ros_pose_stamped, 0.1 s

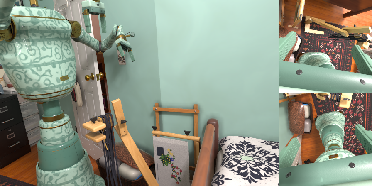R 411 -13 1289, 0 0 -100, 0 -100 0, 109. L 382 328 1129, 45 -36 -82, -10 -93 35, 110. Camera 974 -820 1225, -41 88 -25, 91 40 -9
right_pose: {position: {x: 0.4107, y: -0.0126, z: 1.2887}, orientation: {x: -1.000, y: 0.000, z: 0.000, w: 0.001}}
right_gripper: {position: 0.1095}
left_pose: {position: {x: 0.3824, y: 0.3283, z: 1.1292}, orientation: {x: 0.954, y: -0.005, z: 0.237, w: 0.186}}
left_gripper: {position: 0.1100}

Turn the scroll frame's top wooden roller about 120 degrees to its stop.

right_pose: {position: {x: 0.4107, y: -0.0127, z: 1.2887}, orientation: {x: -1.000, y: 0.001, z: -0.001, w: 0.001}}
left_pose: {position: {x: 0.3951, y: 0.3284, z: 1.1129}, orientation: {x: 0.958, y: -0.010, z: 0.227, w: 0.177}}
left_gripper: {position: 0.1020}
